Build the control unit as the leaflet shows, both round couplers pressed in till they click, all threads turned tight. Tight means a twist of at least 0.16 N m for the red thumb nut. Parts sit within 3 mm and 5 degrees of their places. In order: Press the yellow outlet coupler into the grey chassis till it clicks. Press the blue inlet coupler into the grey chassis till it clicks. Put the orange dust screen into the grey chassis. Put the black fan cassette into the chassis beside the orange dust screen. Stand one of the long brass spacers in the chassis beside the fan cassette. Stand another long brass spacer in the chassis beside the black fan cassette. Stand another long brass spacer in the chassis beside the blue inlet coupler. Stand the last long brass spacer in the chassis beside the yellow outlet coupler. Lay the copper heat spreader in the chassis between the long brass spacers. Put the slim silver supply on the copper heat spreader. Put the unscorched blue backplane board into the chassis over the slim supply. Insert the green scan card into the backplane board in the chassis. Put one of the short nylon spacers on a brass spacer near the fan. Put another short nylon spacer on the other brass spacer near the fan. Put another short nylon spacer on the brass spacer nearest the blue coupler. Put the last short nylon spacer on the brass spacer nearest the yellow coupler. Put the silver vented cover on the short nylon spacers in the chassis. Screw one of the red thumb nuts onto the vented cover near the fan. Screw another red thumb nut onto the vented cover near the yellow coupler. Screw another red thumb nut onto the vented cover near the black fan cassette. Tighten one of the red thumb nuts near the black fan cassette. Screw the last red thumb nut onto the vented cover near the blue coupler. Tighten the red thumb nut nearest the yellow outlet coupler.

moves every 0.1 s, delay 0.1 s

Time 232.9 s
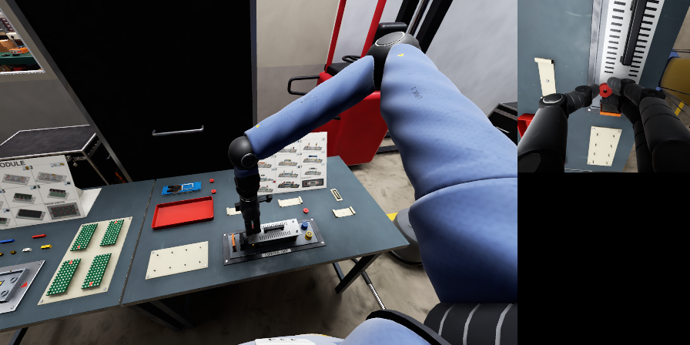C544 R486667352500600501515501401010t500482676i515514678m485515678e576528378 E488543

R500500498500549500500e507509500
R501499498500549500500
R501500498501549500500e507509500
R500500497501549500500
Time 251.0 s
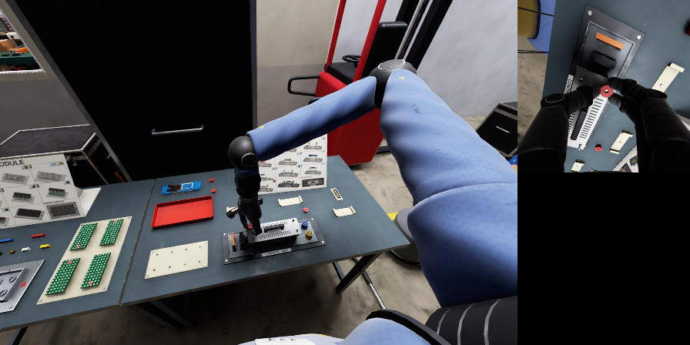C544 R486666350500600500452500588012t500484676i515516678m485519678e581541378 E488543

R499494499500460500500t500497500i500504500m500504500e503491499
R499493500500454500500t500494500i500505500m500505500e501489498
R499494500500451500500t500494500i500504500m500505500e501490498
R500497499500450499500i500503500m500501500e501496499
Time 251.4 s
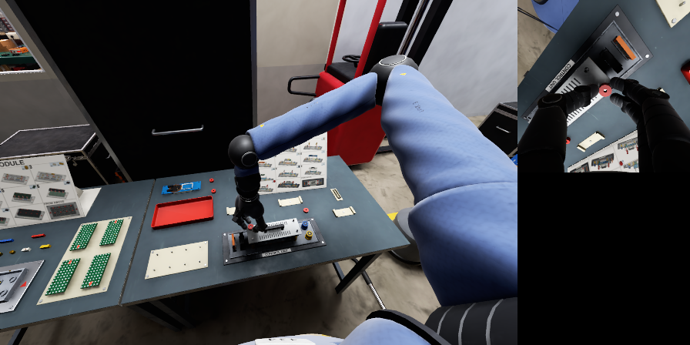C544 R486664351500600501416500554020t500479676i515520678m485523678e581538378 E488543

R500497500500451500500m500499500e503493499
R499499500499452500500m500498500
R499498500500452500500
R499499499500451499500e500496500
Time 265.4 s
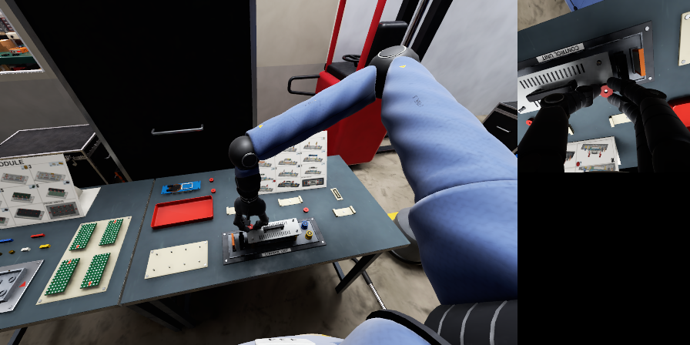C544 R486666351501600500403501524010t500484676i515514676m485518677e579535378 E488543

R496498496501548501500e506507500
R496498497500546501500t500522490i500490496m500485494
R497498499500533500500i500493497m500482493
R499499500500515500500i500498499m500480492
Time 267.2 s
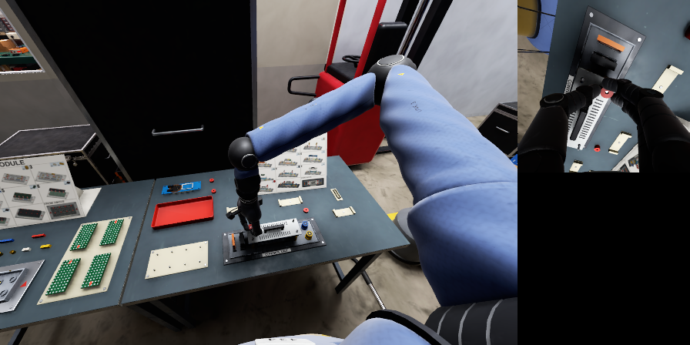C544 R486666350500600500451500587010t500483676i515506673m485525678e580539378 E488543

Rt500495501i500519506m500499500
R500497500500499500500i500518506m500496500
R500491500500498500500i500507502
R499489500500489500500i500499500
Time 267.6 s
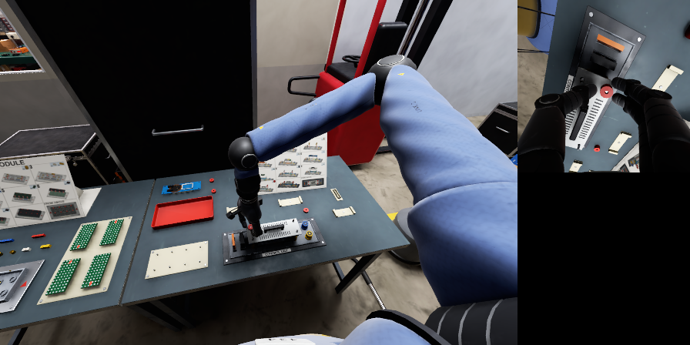C544 R486666350500600500451500587026t500477676i515525678m485525678e581539378 E488543

R499491499500476499500i500496499
R499494500500465499500t500501500i500497499m500498500e499492499
R499496500500458500500t500505499i500496499m500496499e500491498
R499497500500455500500t500501500i500498500m500499500e503493499
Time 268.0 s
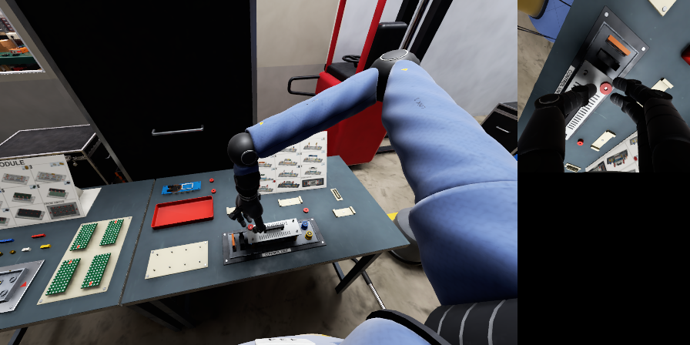C544 R486663350500600500427500568024t500477676i515524678m485523678e580535378 E488543

R499498499500454500500t500499500i500498500
R499498500500454500500m500501500e501494499
R499499500500454499500
R499497500500456499500
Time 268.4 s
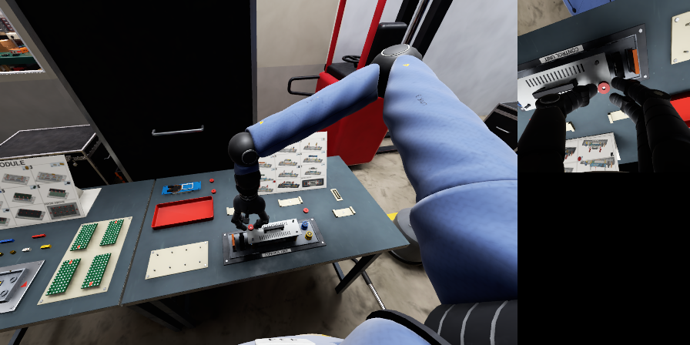C544 R486663351500600500400500509022t500478676i515522678m485521678e580533378 E488543

R499498499500460500500e503495499
R500499499500466500500
R500499499500473500500
R499499499500481500500
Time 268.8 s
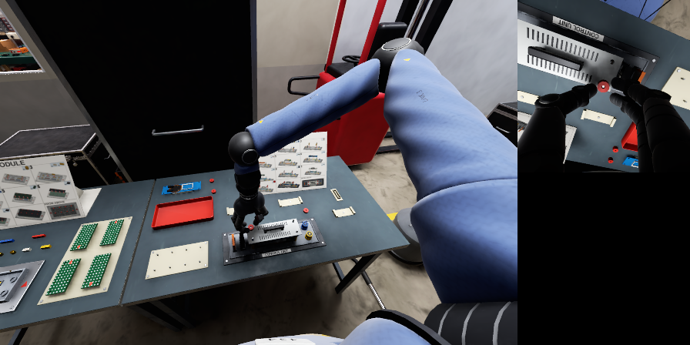C544 R486662351500600501412500453022t500477676i515521678m485521678e579530378 E488543

R499499500500487500500
R499499499500492499500
R499499499500496499500
hold
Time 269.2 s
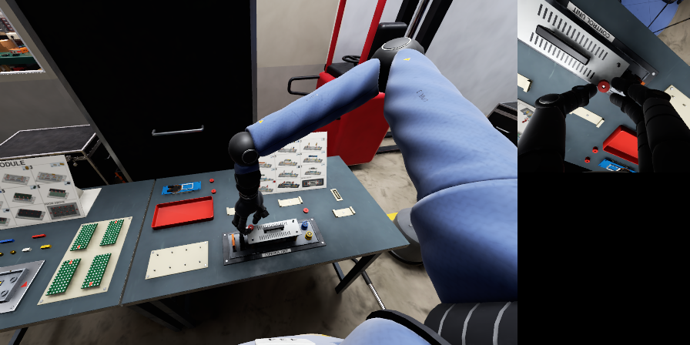C544 R486663351500600500424500435022t500477676i515521678m485521678e579530378 E488543

hold
hold
R500500499
R500502500
R501503501500500501500
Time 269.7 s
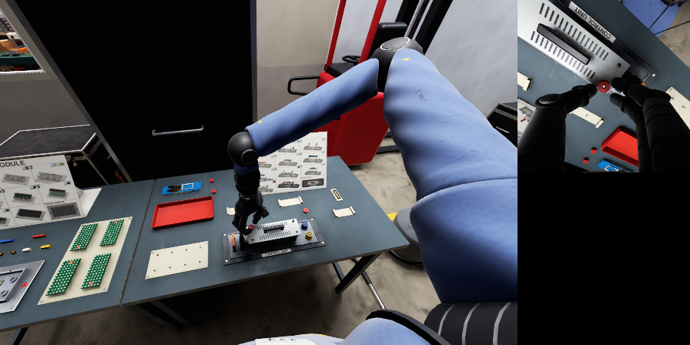C544 R486663352501600500425501434022t500477676i515521678m485521678e579530378 E488543

R501504501
R501504500
R499505499
R498505498
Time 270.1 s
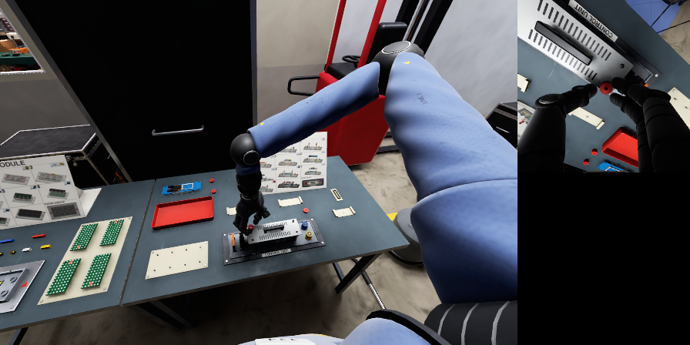C544 R486665352500600500425500434022t500477676i515521678m485521678e580532378 E488543

R499505498e500502500
R499504499e502501500
hold
hold
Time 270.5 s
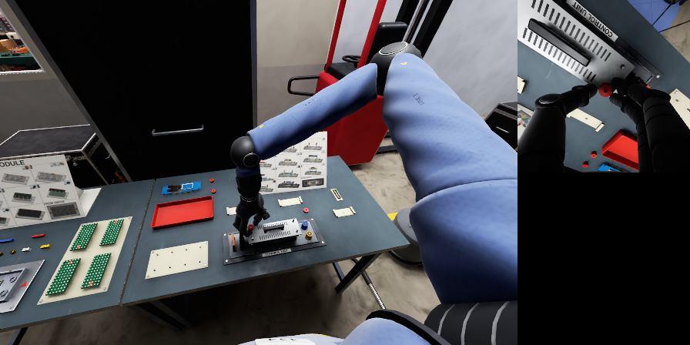C544 R486667352500600500425500434022t500477676i515521678m485521678e579532378 E488543

Rt500503500i500496500m500496500
Rt500504500m500495500
R500500500t500504500i500496500
Rt500504500i500496500m500495500
R500500499500502500500t500504500i500501500m500499500
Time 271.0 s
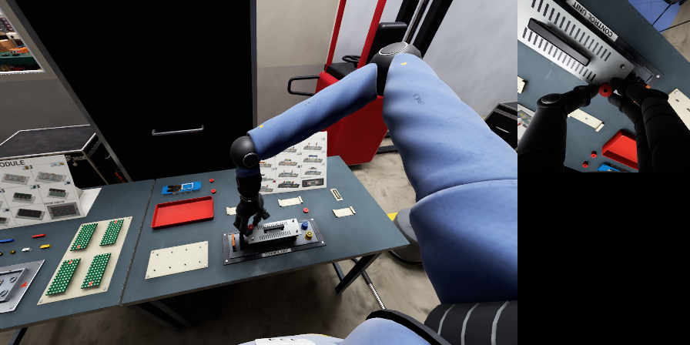C544 R486667352500600500425500434016t500480676i515519678m485518678e579532378 E488543

R500500499500511500500t500503499i500497499m500497499
R500500498500521500500t500511495i500491496m500491496
R500500498500530500500t500518492i500484494m500485494
R500500498500534500500t500519491i500484494m500483493e503506499
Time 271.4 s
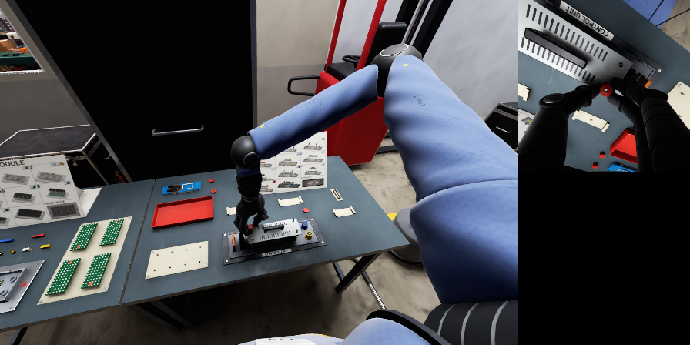C544 R487667352499600500416500446012t500483676i515517678m485517678e580534378 E488543

R500499497500536500500
R499499497500536500500
R499499497500537500500
R499499498500535500500m500483493e504504500
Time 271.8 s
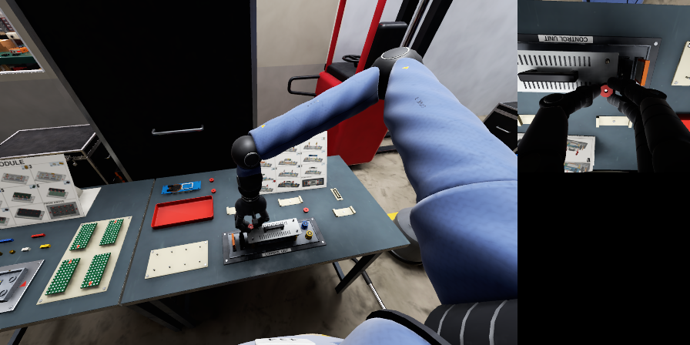C544 R487666351499600500400499500009t500484675i515515677m485516677e582536378 E488543

R499499498500527500500
R499499498500518499500
R499499498500513499500
R499499499500513500500
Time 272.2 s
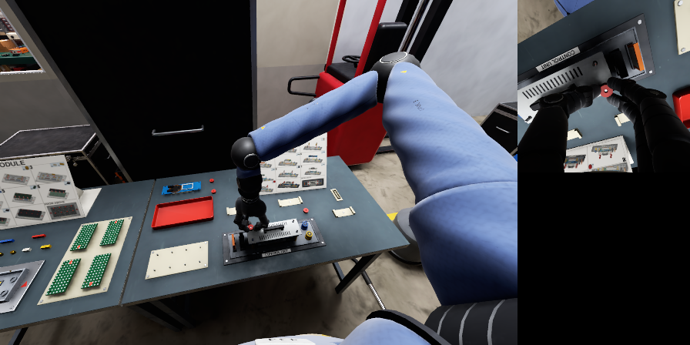C544 R487667351500600500405500532009t500484675i515515677m485516677e581537378 E488543

R499499499500513500500
R500499499500495500500
hold
hold
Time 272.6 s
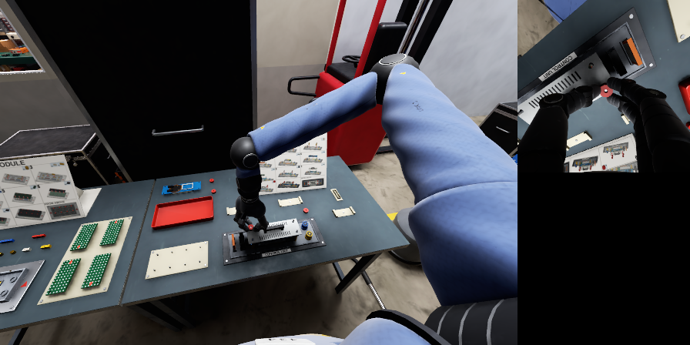C544 R487667351500600500408500540009t500484675i515515677m485516677e581538378 E488543

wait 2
Rt500510496i500493498m500491497
R499499499500499500500t500499500i500499500m500499500
R499498499t500498500i500501500m500501500
R500497499500499499500t500498500i500503500m500503500
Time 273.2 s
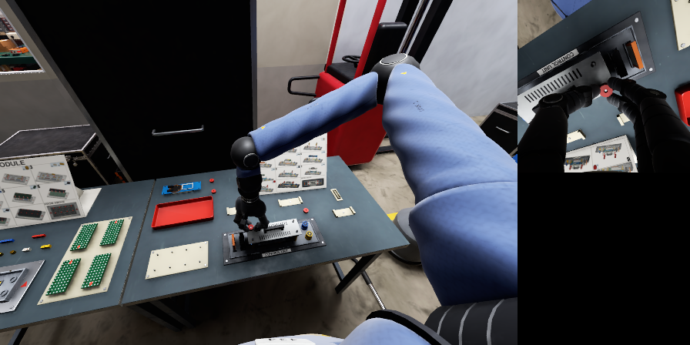C544 R487667351500600500406500534012t500482676i515516678m485517678e582538378 E488543

R500493499t500497500i500504500m500504500
R499488499t500495500i500506500m500505500
R499485498i500506500m500505500e504489498
R499486498t500496501i500504500m500503500e504489498
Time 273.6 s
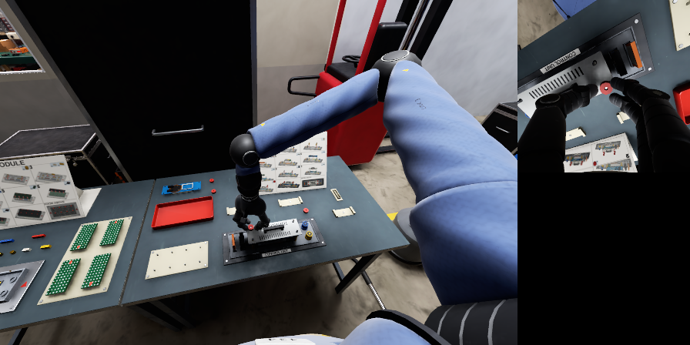C544 R487664351500600500406500534021t500478676i515521678m485522678e582536378 E488543

R499491498
R499496499
hold
hold
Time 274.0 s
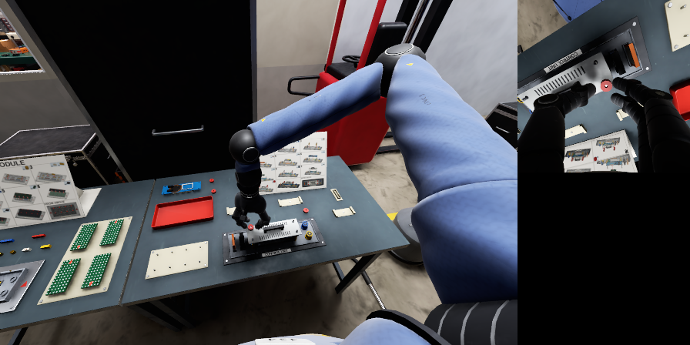C544 R487661351500600500406500534026t500475677i515524678m485524678e582533377 E488543

R502494501500496500500
R506489503500489500500
R514488507500477500500
R522492510500466500500e530491491
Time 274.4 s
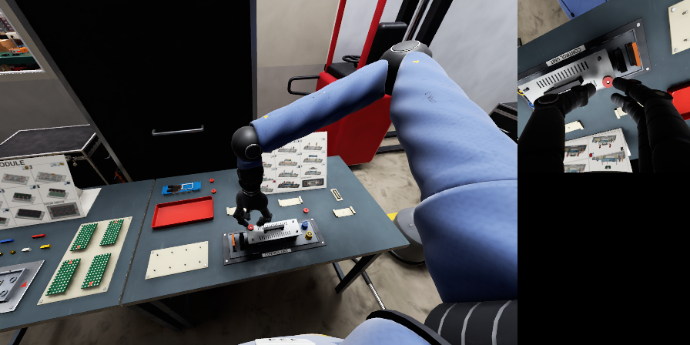C544 R489658352500600500403500523026t500475677i515524678m485524678e584531376 E488543

R527496513500460500500e533492489
R527498514500458500500e533493488
R527500514500458500500e532497487
R526501514500459499500e529499489
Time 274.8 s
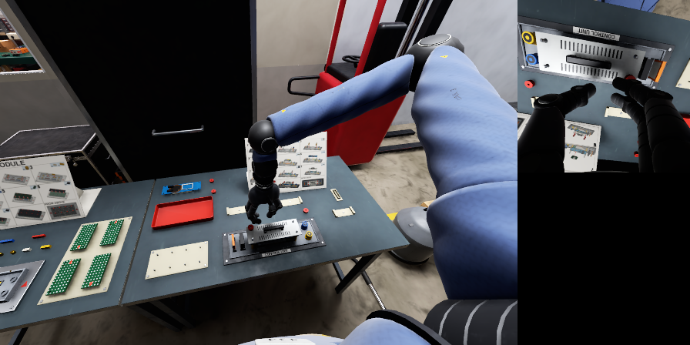C544 R500657358500600500406500466026t500475677i515524678m485524678e596527372 E488543

R526501514500459499500e528499489
R526501514500459500500e529498487
R526501513500460500500e530498486
R527501513500460500500e527499486
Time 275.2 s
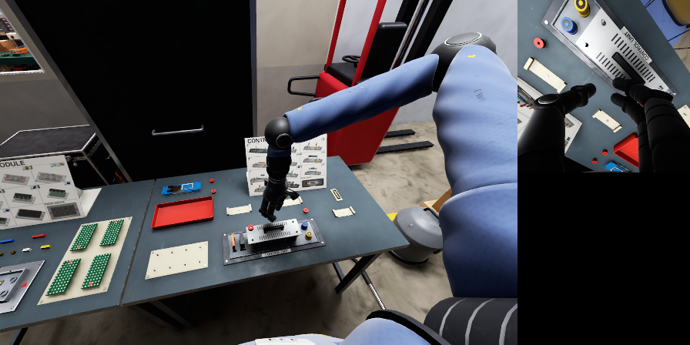C544 R511659364500600500441500419026t500475677i515524678m485524678e607526367 E488543

R526501513501459500500e526499486
R526501514501459500500e525499486
R525501513500460500500e524500486
R526501514500459499500e524499486
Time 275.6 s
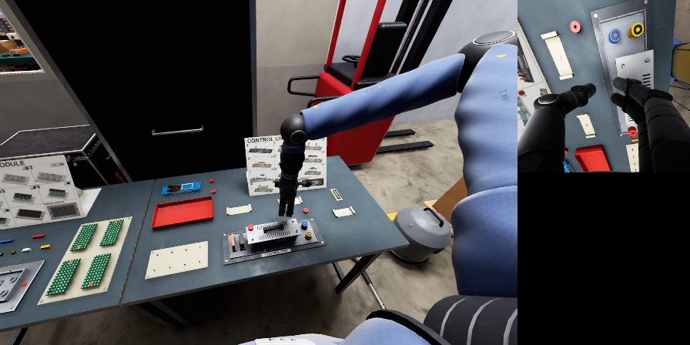C544 R523660370500600500496500400026t500475677i515524678m485524678e617525361 E488543

R526501514500459499500e524499486
R526501513501459500500e523500485
R526502513500460500500e521500486
R526502513500459500500e520501486
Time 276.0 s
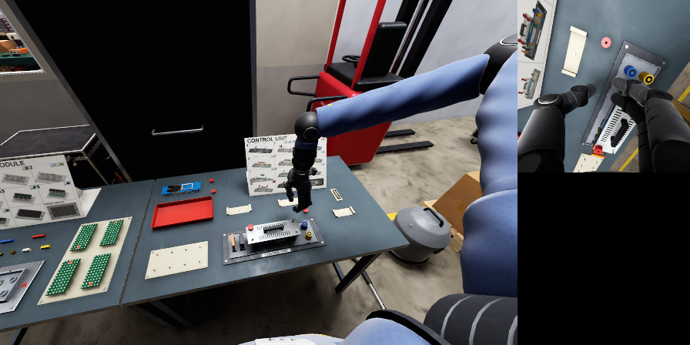C544 R534661376500600500552500415026t500475677i515524678m485524678e626524355 E488543

R526504514500459500500e518501487
R526509514501459500500e517504488
R524515512501463500500e516511490
R519521510501471500500e515527493
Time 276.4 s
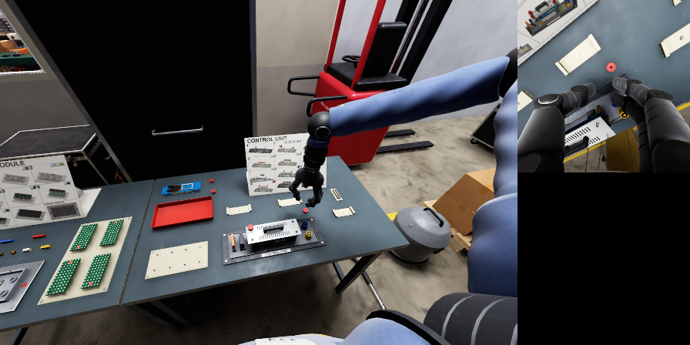C544 R546664382500600500591500459026t500475677i515524678m485524678e633524350 E488543

R512522506500481499500e514535496
R506518502500490499500e510531498
R501510500e507519498
R499504498
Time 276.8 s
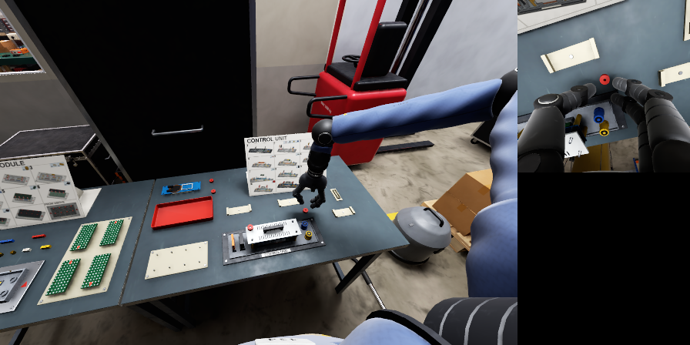C544 R550673384500600499598499482026t500475677i515524678m485524678e638536348 E488543

R499500498501500500500
hold
hold
R499504499
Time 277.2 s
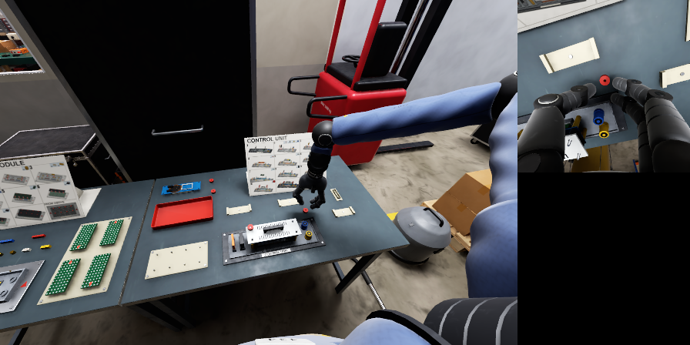C544 R551673385500600500598500482026t500475677i515524678m485524678e639537347 E488543

R499510499
R499517499
R498521500e500520502
R498520499e501525501
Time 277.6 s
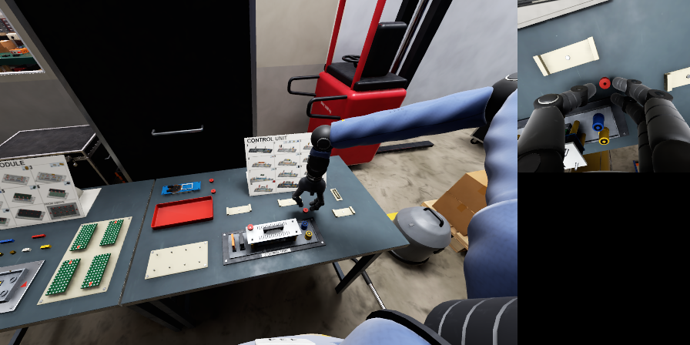C544 R550679385500600500598500482026t500475677i515524678m485524678e638540348 E488543

R500516499e503520499
R500511499e502513499
R499508498e500509500
hold
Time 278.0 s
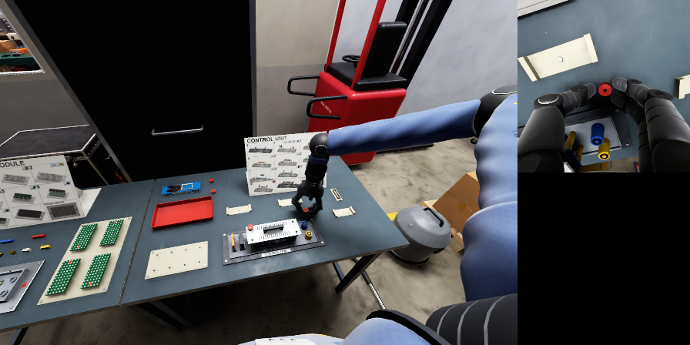C544 R550686385500600500598500482026t500475677i515524678m485524678e638548349 E488543

R499500499
Rt500499500
Rt500505500i500496500m500495500
hold
Ri500496500m500495500
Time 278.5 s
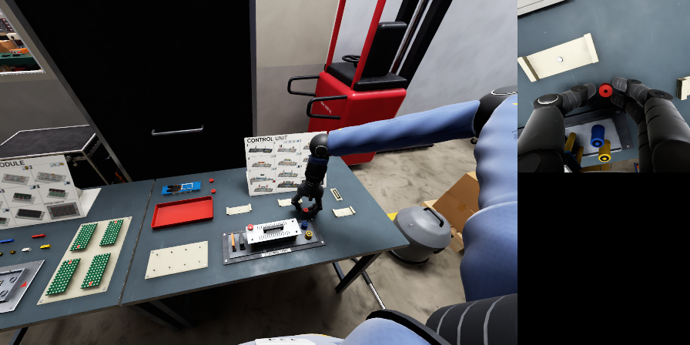C544 R550686385500600500598500482025t500476677i515523678m485523678e638548349 E488543

Rt500505500i500496500m500495500
Rt500505500i500496500m500495500
Rt500505500i500496500m500495500
Rt500501500i500499500m500499500
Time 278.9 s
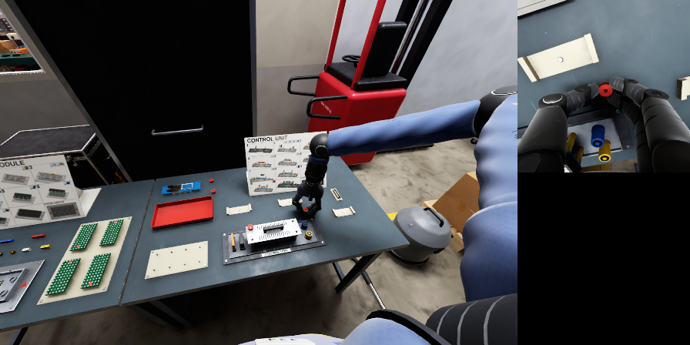C544 R550686385500600500598500482014t500481677i515518678m485517678e638548349 E488543

Rt500504498i500498499m500498499
Rt500507497i500496498m500495498
Rt500509496i500495498m500494497
hold
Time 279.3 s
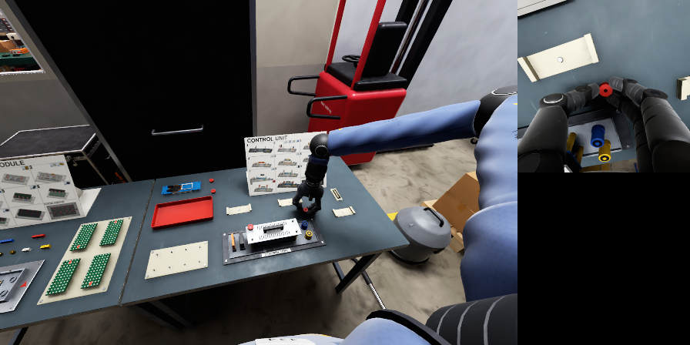C544 R550686385500600500598500482012t500482677i515518678m485516678e638548349 E488543

Ri500495498m500494498
Rt500507498
hold
hold
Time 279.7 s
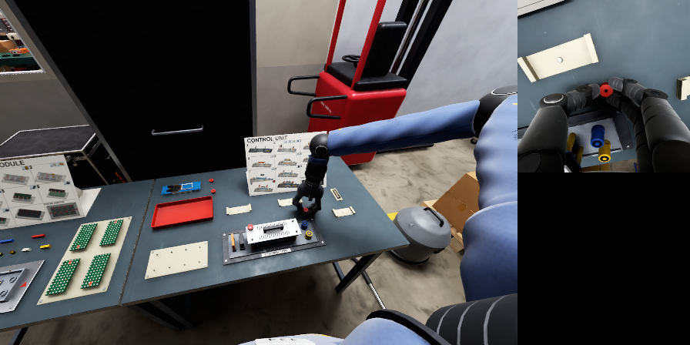C544 R550686385500600500598500482011t500483676i515517677m485516678e638548349 E488543

R499492498
R498484497500499500500
R496471493500493500500
R493462487500485500500
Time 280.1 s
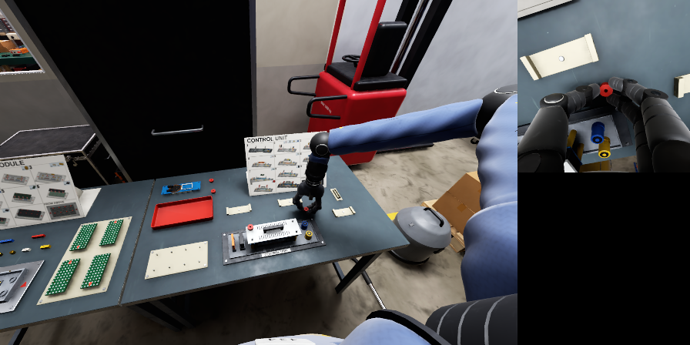C544 R550682384500600500599500483011t500483676i515517677m485516678e639545348 E488543

R488459475500473499500e503479496
R483464466500463499500e500477499
R481471461499457499500
R481478460499455499500
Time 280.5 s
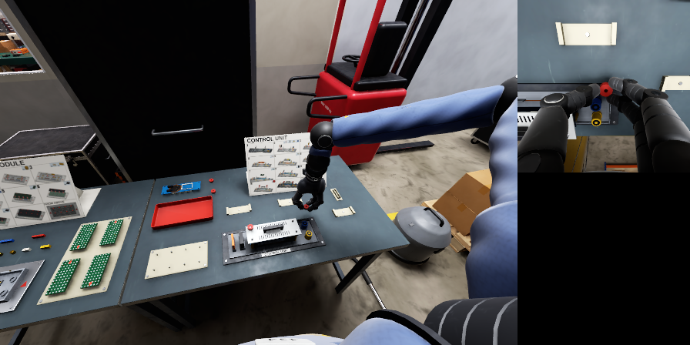C544 R546668376500600501598500518011t500483676i515517677m485516678e639538347 E488543

R481482460499455499500e492490505
R481483460499456500500e491489505
R482486463499460500500e490491506
R485490467499464500500e490494506
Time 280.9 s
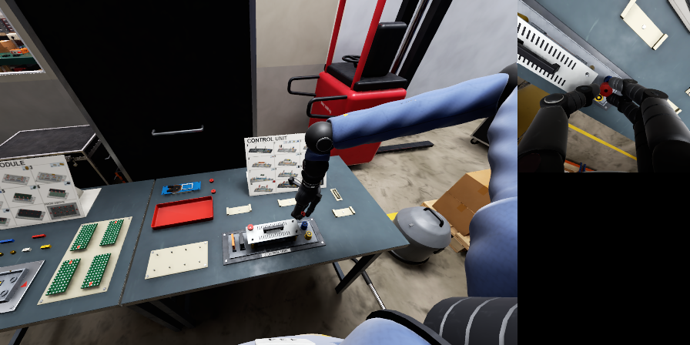C544 R538660359500600501567499574011t500483676i515517677m485516678e636532350 E488543

R487496473499470499500
R490502480499478500500
R493507488499487500500
R497507494499494500500
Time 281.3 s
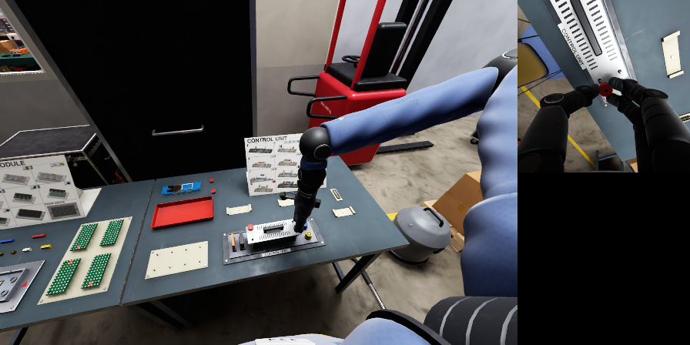C544 R532659349500600501529499596011t500483676i515517677m485516678e630531354 E488543

R499504497
hold
hold
R499502497
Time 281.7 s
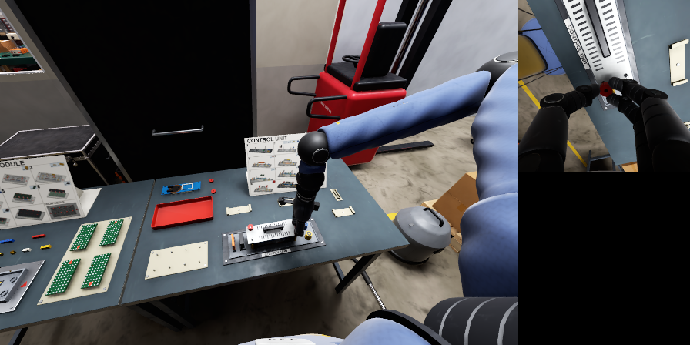C544 R532661347500600500524500597011t500483676i515517677m485516678e629533355 E488543

R498505496
R499506497
R499505499
R499504499
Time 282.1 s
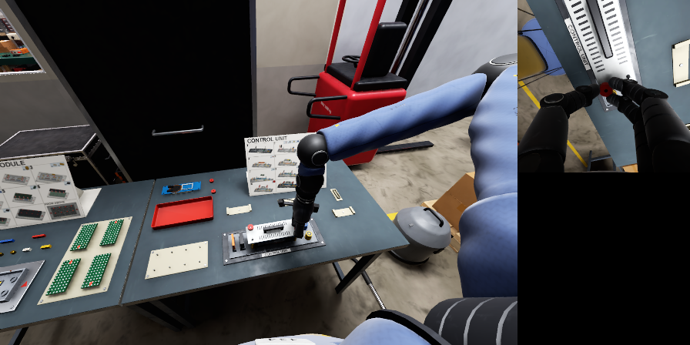C544 R532663346500600500524500597011t500483676i515517677m485516678e629534355 E488543

R499504499
R499504499
R499503499
R499501498
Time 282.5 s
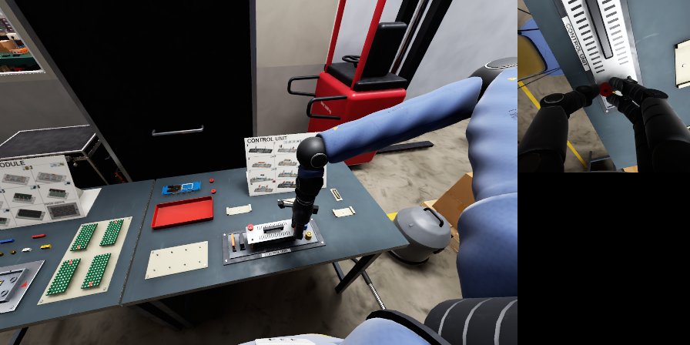C544 R532666347500600500524500597011t500483676i515517677m485516678e629536356 E488543

hold
hold
R499500499500503500500t500509496i500493498m500493497
R498500499500518500500t500512495i500491497m500490496e504501498
